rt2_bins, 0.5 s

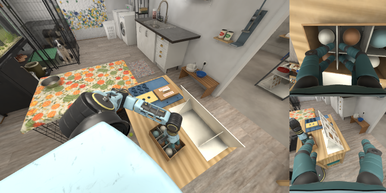R 477 -287 391, 47 73 -49, 84 -55 -2, 112, tips 19 -66 131, 19 66 131, -19 66 131, -19 -66 131. L 337 106 66, -2 -15 -99, 10 98 -15, 9, tips 19 10 131, 19 -15 132, -19 -15 131, -19 11 131. Base. Head 52 49. Camera 102 60 707, 41 52 -75, 78 -62 0

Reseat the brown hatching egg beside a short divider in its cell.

0 128 128 128 128 128 128 0 128 128 128 128 128 128 128 128 128 128 128 128 131 139 146 146 115 174 235 128 128 128 128 128 128 128 128 128 128 128 128 128 128 128 128 128
